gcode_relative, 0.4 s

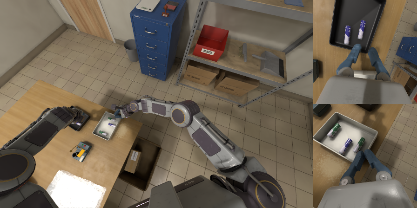R 479 144 40, 17 78 -60, 98 -5 21, 0. L 531 340 69, 34 20 -92, 71 -69 12, 18. Base. Camera 215 -19 675, 36 -13 -92, -34 -94 0

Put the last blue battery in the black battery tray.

T1 G91 G1 X0.0 Y0.0 Z0.0 A0.0 B0.0 C0.0 S0.2
T2 G91 G1 X-50.9 Y-75.2 Z-0.9
